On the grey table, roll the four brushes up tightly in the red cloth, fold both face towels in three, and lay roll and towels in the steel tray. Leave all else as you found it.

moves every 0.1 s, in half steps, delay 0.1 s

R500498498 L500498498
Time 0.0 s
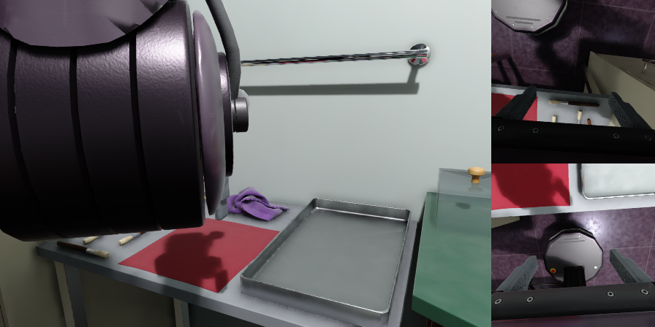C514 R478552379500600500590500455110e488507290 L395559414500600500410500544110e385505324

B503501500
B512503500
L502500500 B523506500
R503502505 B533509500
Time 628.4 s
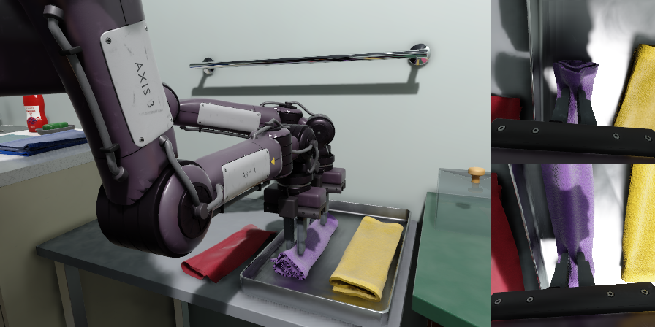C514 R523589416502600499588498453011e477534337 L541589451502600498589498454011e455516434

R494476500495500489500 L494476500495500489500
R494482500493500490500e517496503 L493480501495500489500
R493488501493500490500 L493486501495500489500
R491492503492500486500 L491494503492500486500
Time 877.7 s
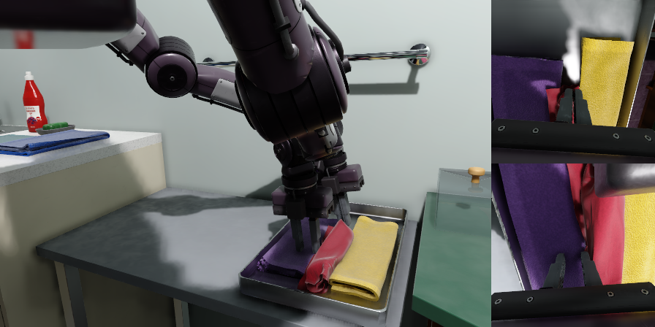C514 R530592421511599500587490451024e511506340 L554588443522597494585478452002e466498428

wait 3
R497498497
hold
hold
R497484497
R494468497
R494468497
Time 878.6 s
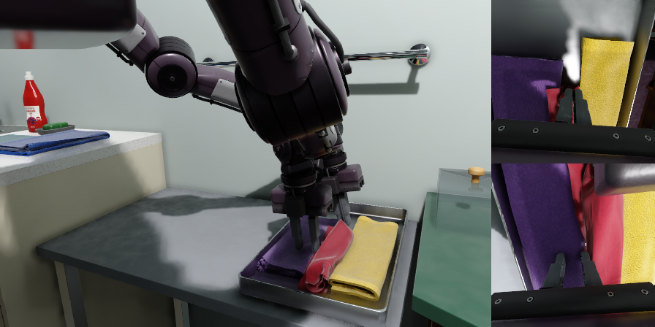C514 R530590421511599500587490451024e511506339 L554588443522597494585478452002e466498428

R495474494
R494480487497500497500
R490484477494500497500
R483488464493500495500
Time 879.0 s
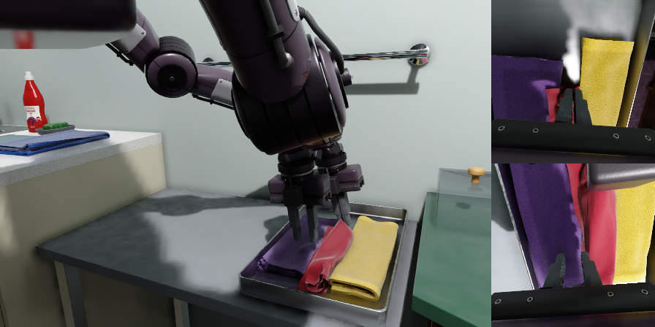C514 R528585419513599499586489451024e511508337 L554588443522597494585478452002e466498428

R481490455493500495500
R478494452492502497500
R479496454493502498500
R482500457496500498500
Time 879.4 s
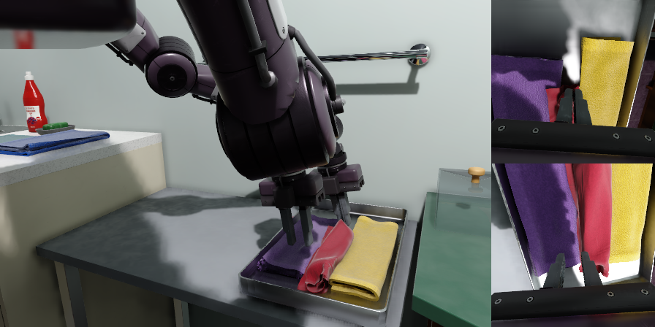C514 R524583410515599494586484451024e507513331 L554588442522597494585478452002e466498428

R485504460
R486508464
R486512464
R487516465
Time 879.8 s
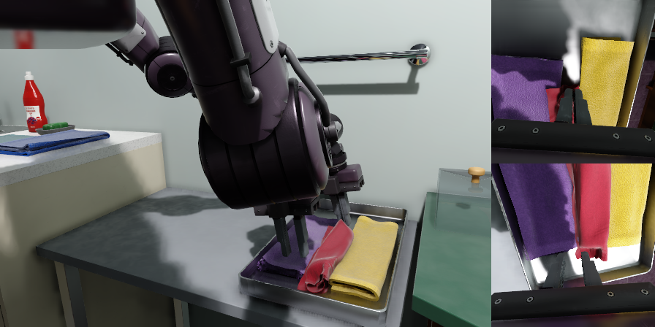C514 R521585402516598493586483452024e504517323 L554588442522597494585478452002e466498428

R490518468
R495512480
hold
hold
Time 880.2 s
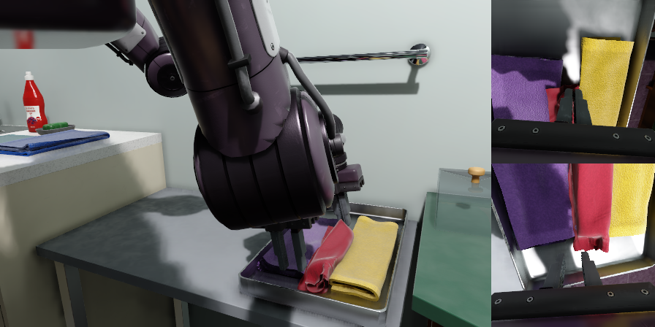C514 R519588397516598493586483452024e504518318 L554588442522597494585478452002e466498428

R499498499
R497498497500498500500
R496502496501490504500
R493506493504482510500
R493508493505478514500
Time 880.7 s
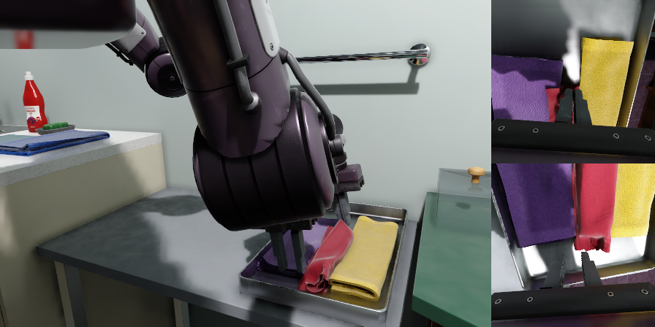C514 R519589397514599494588485456024e504518317 L554588442522597494585478452002e466498428

R493510495505478514500
R494510497504478513500e514496506
R496510496502478511500
R499512499502486509500
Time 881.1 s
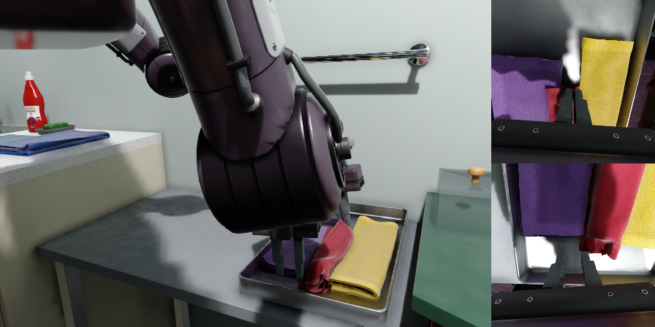C514 R518591396504600498596496471024e505518316 L554588442522597494585478452002e466498428

R499516499
R500514497
R502510496
R504506496
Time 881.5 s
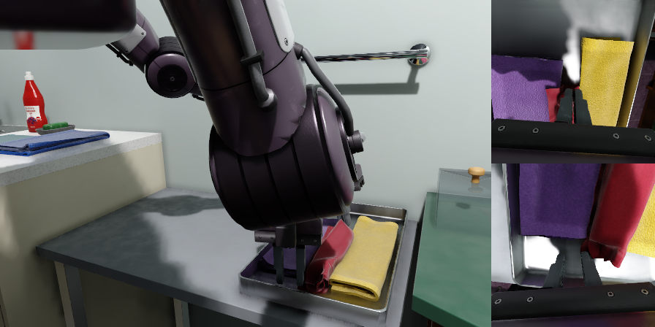C514 R518594396501600499597499475024e507518316 L554588442522597494585478452002e466499428

R506502495
R507500496
R509498495
R509498495
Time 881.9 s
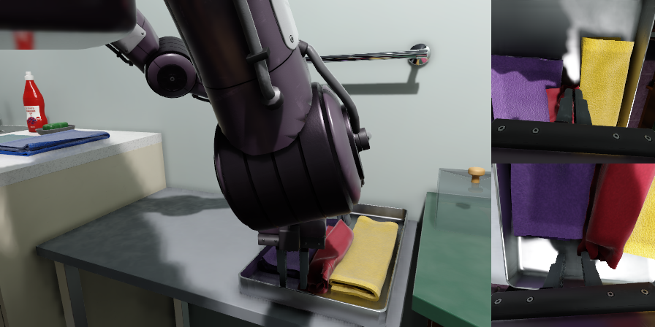C514 R519595395501600499597498475024e508518316 L554588442522597494585478452002e466499428

R506500495
R503502497
hold
R499502499
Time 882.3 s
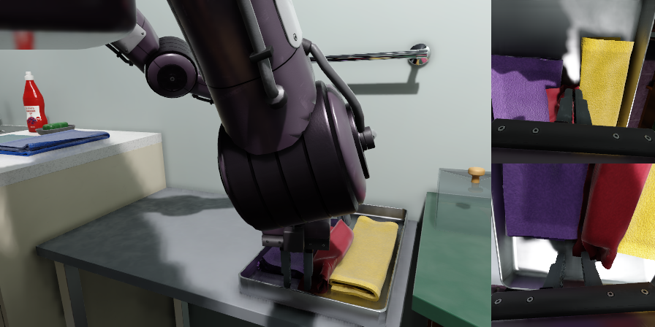C514 R521595394501600499597499475024e509517315 L554588442522597494585478452002e466499428

R499504499
R500502497
hold
hold
hold
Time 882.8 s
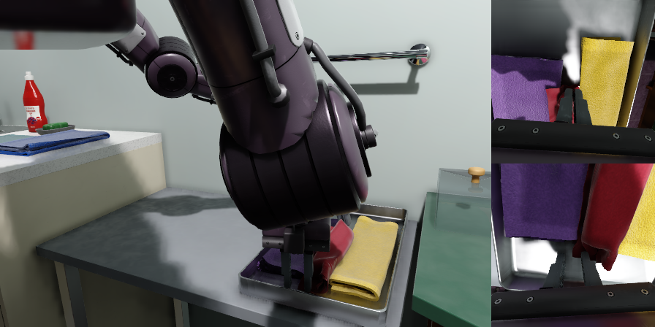C514 R521596394501600499597498475024e509517315 L554588442522597494585478452002e466499428

R499500499499500496500
R499502499496500493500
R499500499495500491500
R499500499496500490500
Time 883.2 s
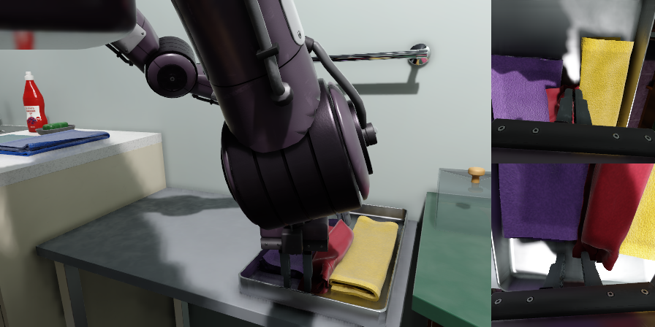C514 R521597394505600497597495475024e509517316 L554588442522597494585478452002e466499428

R499502499498500491500
hold
R500502497499500499497
hold
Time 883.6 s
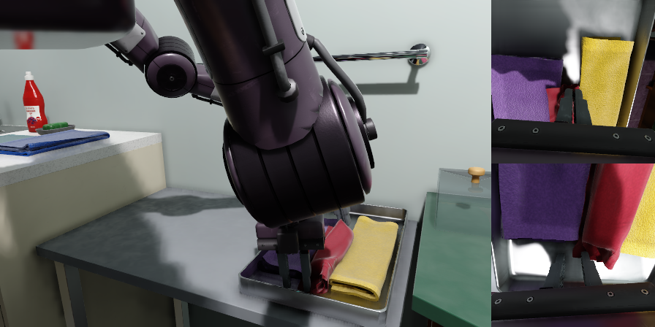C514 R521596394510599496596490475024e510517316 L554588442522597494585478452002e466498428

hold
hold
hold
R503500497500502500497
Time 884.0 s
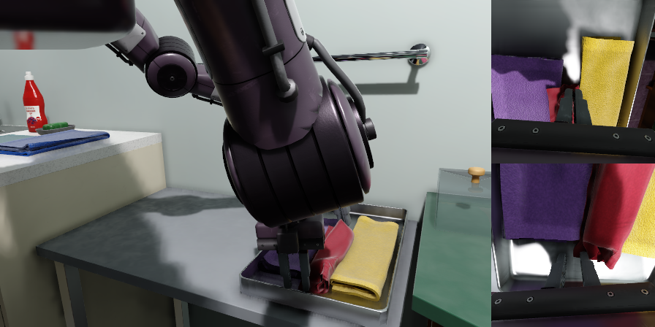C514 R521597395510599495596490476021e510517316 L554588442522597494585478452002e466498428

hold
R500500497500500500497
hold
R499500499500500500497
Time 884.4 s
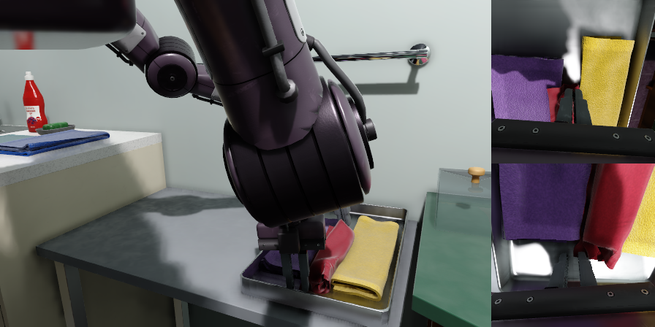C514 R521597394509599495596490475015e510517316 L555588442522597494585478452002e466498428

hold
R499500499500500500497
hold
R499498499501500499497
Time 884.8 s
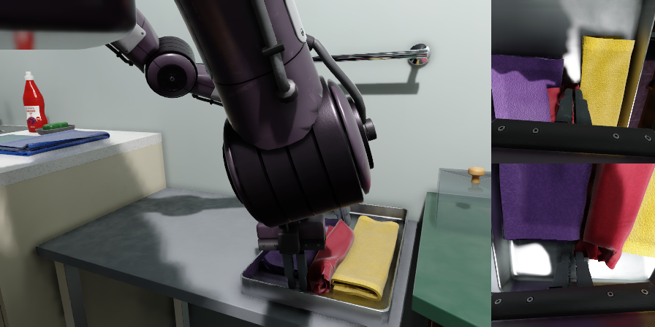C514 R521597394509599495596490475008e510517316 L554588442522597494585478452002e466499428

hold
R499500499500500500500
hold
R500502497
R500504497
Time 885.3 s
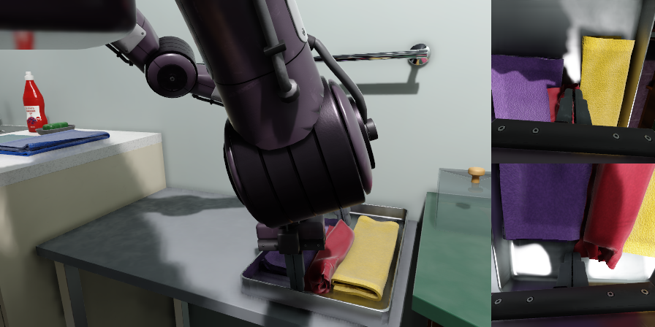C514 R521597394509599495596490475000e510517316 L554588442522597494585478452002e466499428

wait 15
R500502497
hold
hold
R500504497
